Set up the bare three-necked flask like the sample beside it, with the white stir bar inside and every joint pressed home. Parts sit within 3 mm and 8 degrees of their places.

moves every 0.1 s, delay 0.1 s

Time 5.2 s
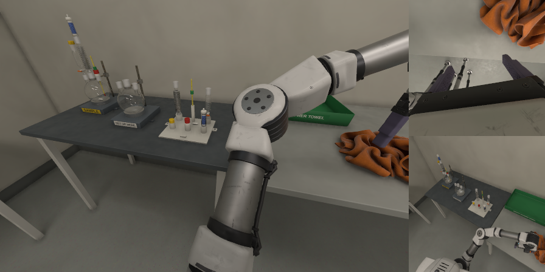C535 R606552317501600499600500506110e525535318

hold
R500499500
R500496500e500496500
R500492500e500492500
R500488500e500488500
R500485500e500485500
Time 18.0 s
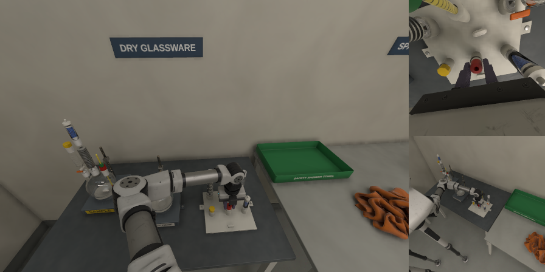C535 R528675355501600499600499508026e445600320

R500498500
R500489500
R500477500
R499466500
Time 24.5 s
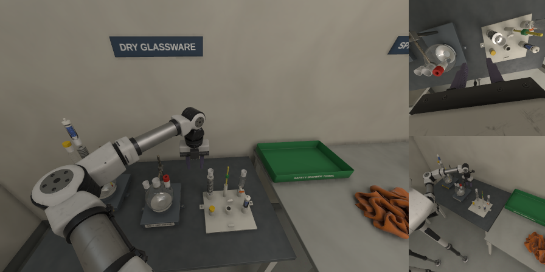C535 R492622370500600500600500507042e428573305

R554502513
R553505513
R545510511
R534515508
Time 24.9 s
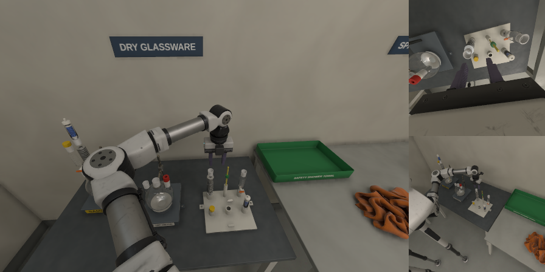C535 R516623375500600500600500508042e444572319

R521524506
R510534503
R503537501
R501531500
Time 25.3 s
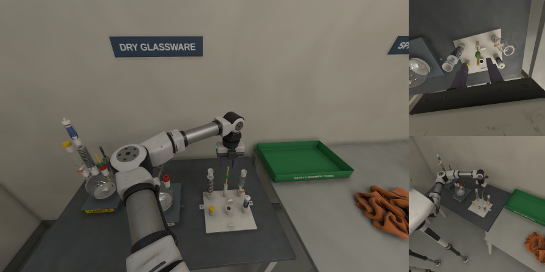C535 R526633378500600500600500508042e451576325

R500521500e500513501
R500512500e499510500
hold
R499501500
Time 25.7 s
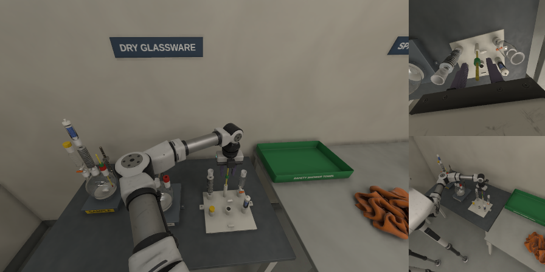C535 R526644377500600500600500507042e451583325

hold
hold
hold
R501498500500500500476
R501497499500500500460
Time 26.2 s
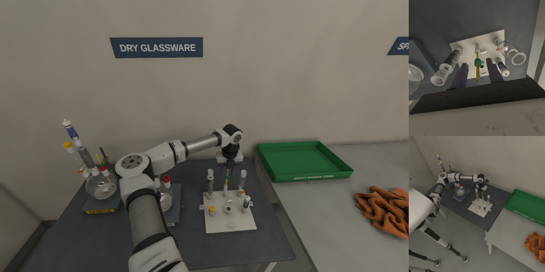C535 R526644378500600500600500507042e451583325

R501498499500500500460
R500499499500500500460
R500500500500500500460
hold
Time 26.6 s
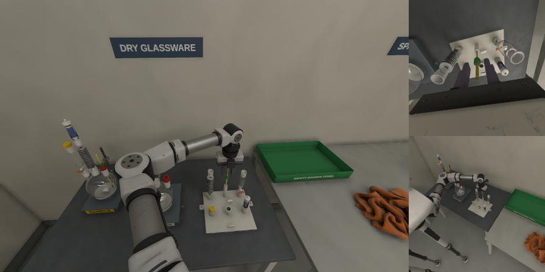C535 R526643377500600500600500507025e451583325

hold
hold
hold
R500498500
R500489500
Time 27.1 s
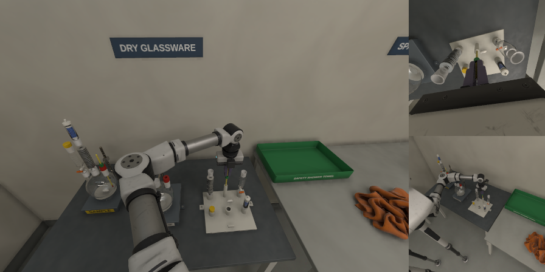C535 R526643377500600500600500508005e451583325

R500476500
R500462500
R500451500
R500448500
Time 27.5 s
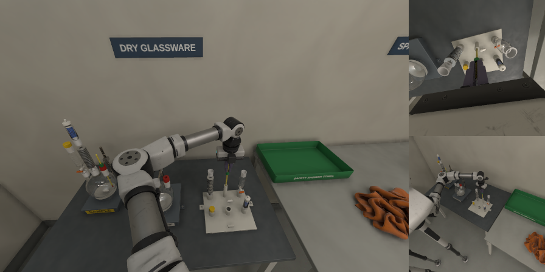C535 R526634377500600500600500508005e451578325

R499450499
R494456494
R486462489
R473466484
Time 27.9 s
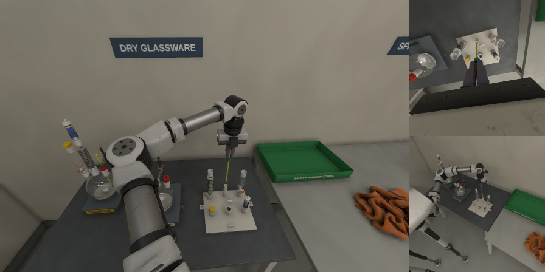C535 R525613376501600500600499507005e451567323

R463468480
R456472479e469477468
R453476480e469477464
R450478483
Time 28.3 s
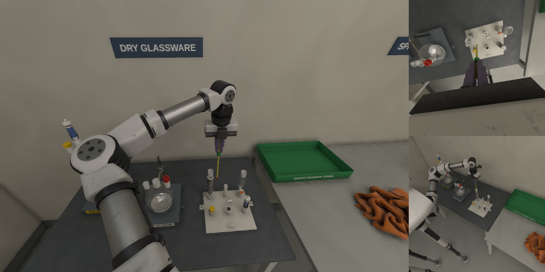C535 R511599369501600501600499507005e440560313

R449480486499500500500
R447482490
R447483492
R446484495499500501500e484490469
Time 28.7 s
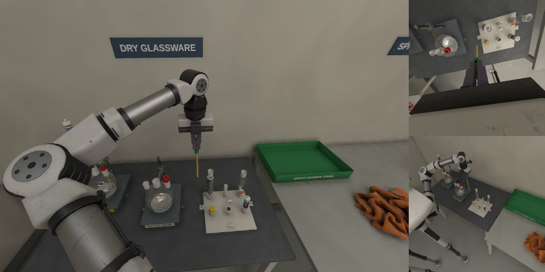C535 R489590363501600500600499507005e428556298

R446486498e488484469
R450489500e491489476
R457494502500500500500
R471501503
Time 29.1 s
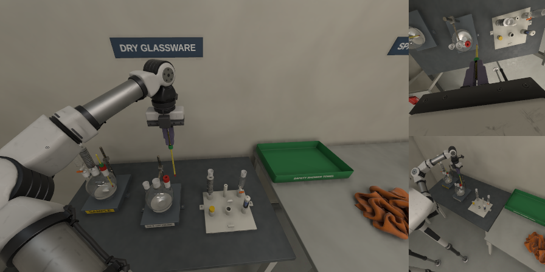C535 R466584362500600500600500507005e422552286

R484505503
R494506501
R498504500
R500502500
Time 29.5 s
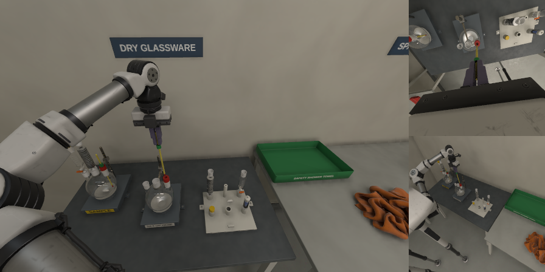C535 R458585362500600500600500507005e420554284

hold
hold
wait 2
R502502501
R503506501499500499500
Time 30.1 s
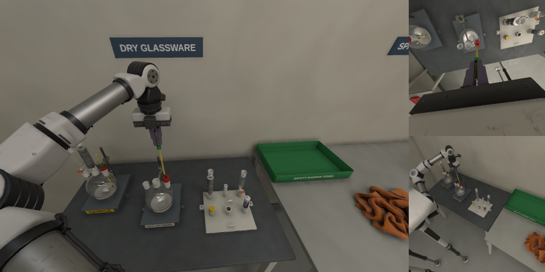C535 R458586362500600500600500507005e420554284

R502511501
R500516501
R500521500
R500527500
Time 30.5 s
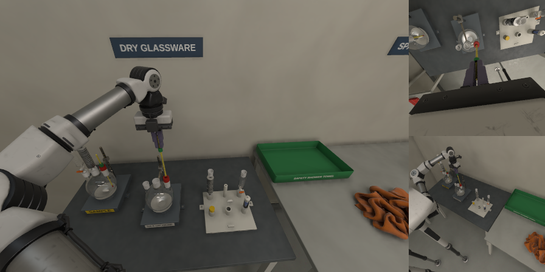C535 R458590363501600499600499507005e420556285

R500536500
R500545500
R500550499
R500549499
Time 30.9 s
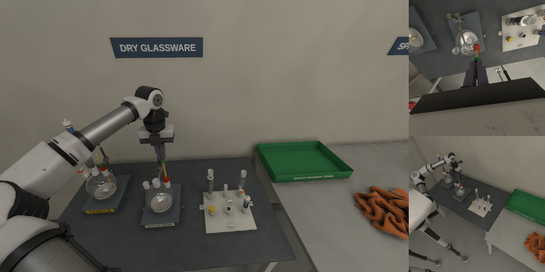C535 R458605363501600499600499507005e417564284

R500541500
R500530500
R500520500
R500513500
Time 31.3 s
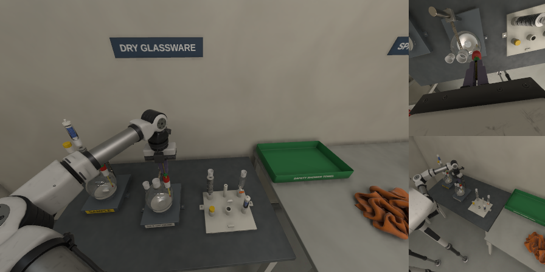C535 R458623363501600499600499507005e415573283

R500506500
R500505500
hold
hold
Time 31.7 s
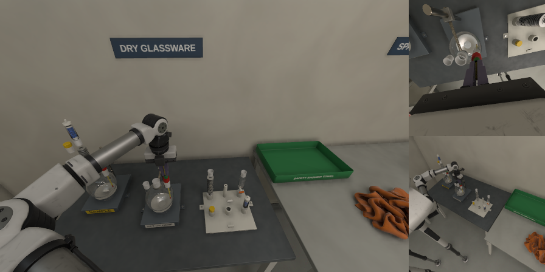C535 R458625363501600499600499507005e415574284

R500505500500500500518
hold
hold
hold
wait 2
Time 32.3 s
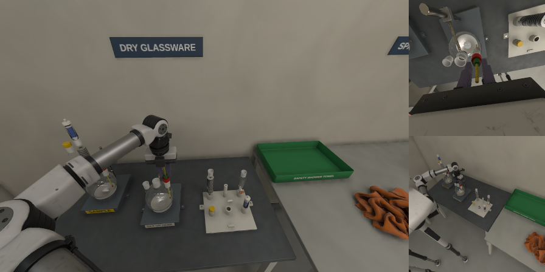C535 R458627363501600499600499507023e415575283

R500495500
R500487500
R500485496500498500500
R501490489499496500500
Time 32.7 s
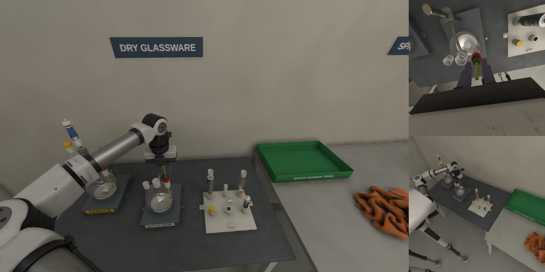C535 R458624363501600499600499508023e415573283

R505498478498491499500
R510504469497486498500
R514509465497483497500
R518512466497482497500
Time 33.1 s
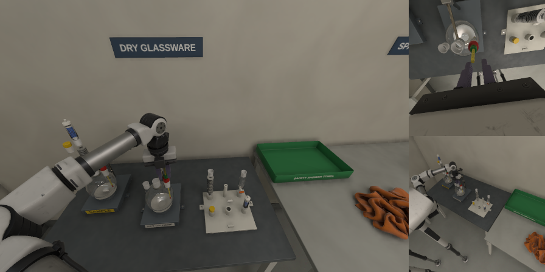C535 R460622354502600497598498520023e413572278

R522514471496482497500
R525515476496482496500
R527516482497481496500
R528516488498481496500
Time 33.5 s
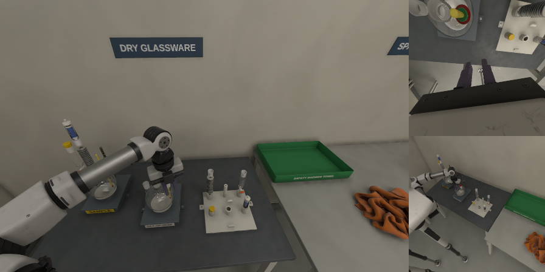C535 R469628342508599494589495546023e411575272

R529516493498482496500
R529517497498482496500
R528517501498481496500
R528516504498481496500
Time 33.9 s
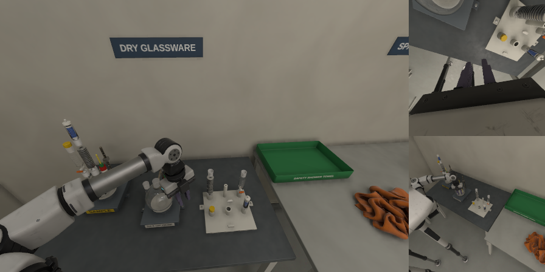C535 R482635338516599494573493568023e411578274

R528515506499481496500
R527515508500481496500
R527515510500482495500
R526515512500482495500
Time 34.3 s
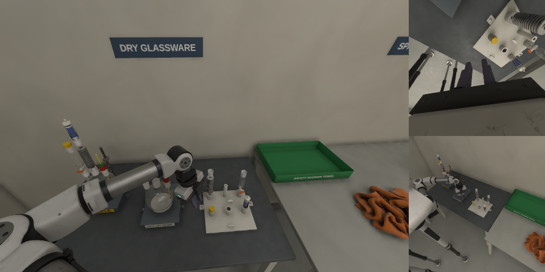C535 R494642340523597498550491586023e413582280

R525515513500481495500
R525515514501481496500
R525515516501481496500
R525515517501481496500
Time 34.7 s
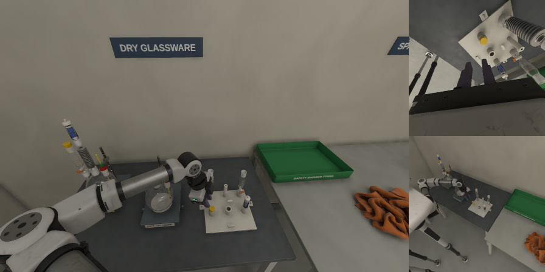C535 R505648346529596505524488596023e416587287

R525515518502481496500
R525516519502482496500
R524517520502482496500
R524518522502481496500
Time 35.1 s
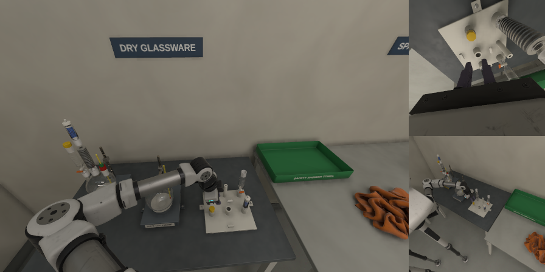C535 R516655353532594515496486599023e421592295

R524519523503481496500
R525521524503482496500
R521522521503484497500
R514521515502488498500
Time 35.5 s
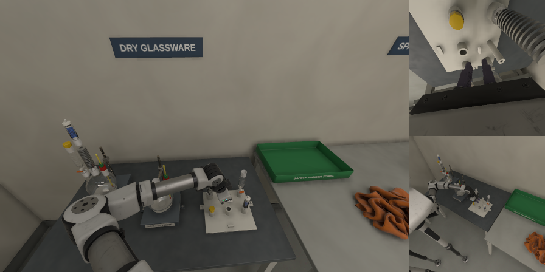C535 R526664363532591526469484594023e428600304

R507516509502493499500
R502509504
R500504501
hold
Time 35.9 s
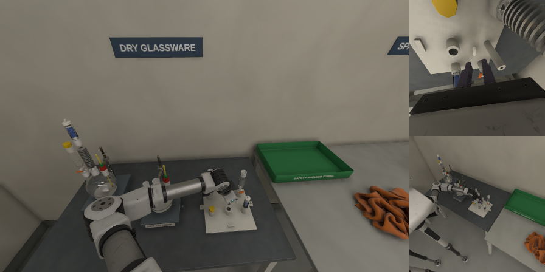C535 R530671367530590532458482589023e432606307

hold
R500500500
hold
R501504501
R502512502
R503518503
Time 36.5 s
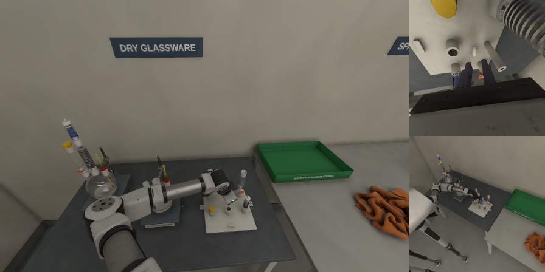C535 R530672368530590532458482589023e432607307

R503521504
R503521503
R503519503
R502513503
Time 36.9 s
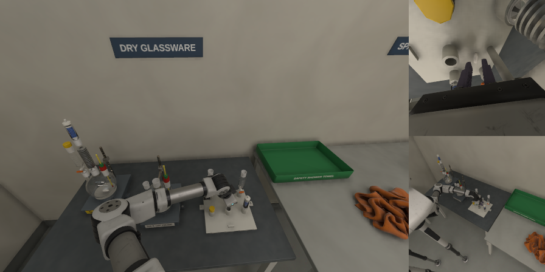C535 R532680369530590532458482589023e435611307

R501507501
R501503500
hold
hold
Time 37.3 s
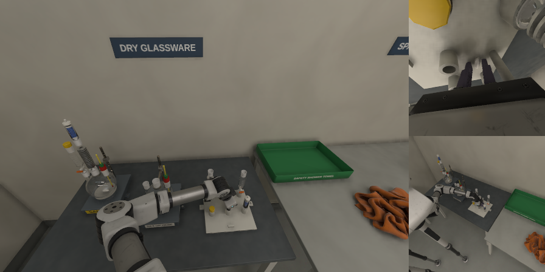C535 R532684369530590532458482589023e436613308

hold
R500501502
R501502503500500500477
R501502502
hold
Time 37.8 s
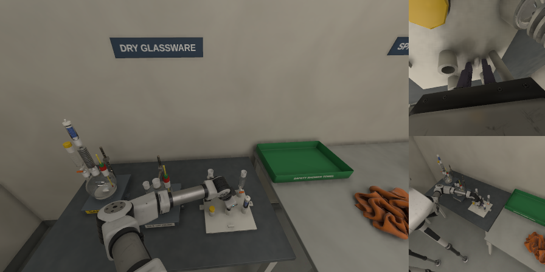C535 R533684370530590532458483589023e436614308

hold
hold
hold
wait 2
R499490498
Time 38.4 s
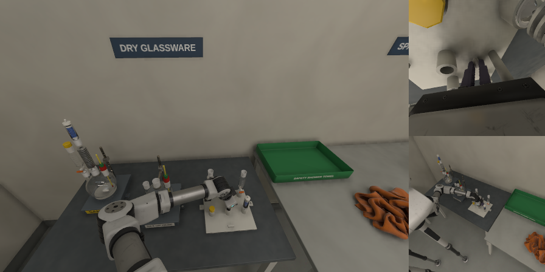C535 R533684370530590532458482589011e437614308

R496478496
R493464493498503503500
R491457490496507506500
R489454488496511508500
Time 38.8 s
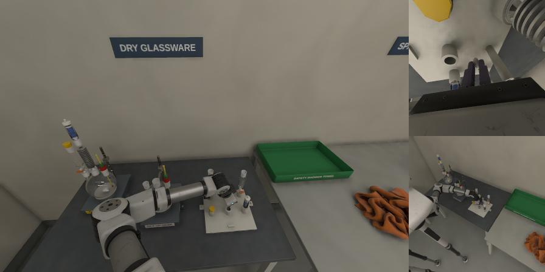C535 R531676369529591531459482590011e434608308

R486455487495514510500
R483458487495514512500
R482461487495514513500
R480465487496515513500
